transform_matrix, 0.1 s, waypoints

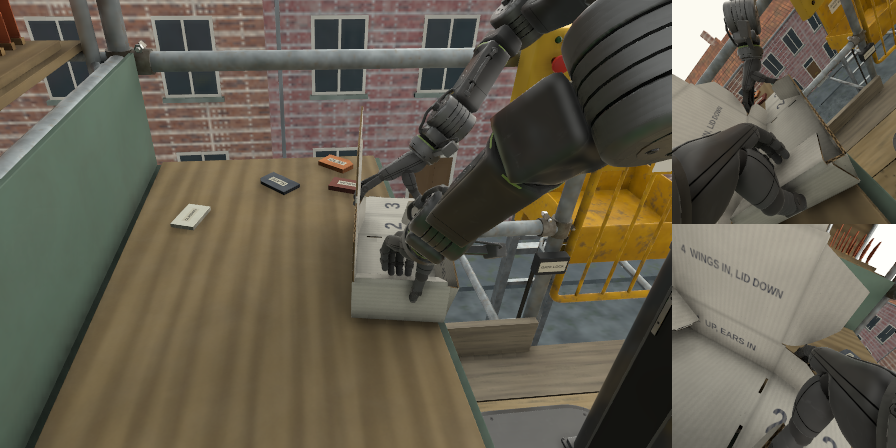R 406 -261 69, 7 32 -95, 98 -20 0, 81, tips 12 -30 90, 18 110 90, 3 108 93, -11 106 92, -25 101 74. L 426 -38 79, 9 -2 -100, -1 100 -2, 44, tips 12 -9 105, 18 -65 105, 4 -67 105, -11 -64 102, -23 -62 92. Base. Camera 605 507 559, -10 -83 -56, -99 11 1
right matrix: 0.191 0.979 0.068 0.406 0.927 -0.203 0.316 -0.261 0.323 0.003 -0.946 0.069; gripper: 0.081; thumb: 0.012 -0.030 0.090; index: 0.018 0.110 0.090; middle: 0.003 0.108 0.093; ring: -0.011 0.106 0.092; little: -0.025 0.101 0.074
left matrix: -0.996 -0.005 0.088 0.426 -0.007 1.000 -0.015 -0.038 -0.088 -0.016 -0.996 0.079; gripper: 0.044; thumb: 0.012 -0.009 0.105; index: 0.018 -0.065 0.105; middle: 0.004 -0.067 0.105; ring: -0.011 -0.064 0.102; little: -0.023 -0.062 0.092
base: 0.000 0.000 0.000

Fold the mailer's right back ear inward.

right matrix: 0.215 0.975 0.061 0.409 0.941 -0.223 0.253 -0.260 0.260 0.003 -0.966 0.072; thumb: 0.013 -0.016 0.099; index: 0.017 0.102 0.095; middle: 0.003 0.104 0.094; ring: -0.011 0.105 0.093; little: -0.025 0.101 0.075
left matrix: -0.996 -0.007 0.087 0.426 -0.008 1.000 -0.015 -0.039 -0.087 -0.016 -0.996 0.080; gripper: 0.029; thumb: 0.013 -0.014 0.105; middle: 0.004 -0.066 0.105; ring: -0.010 -0.064 0.102
base: 0.001 0.000 0.000
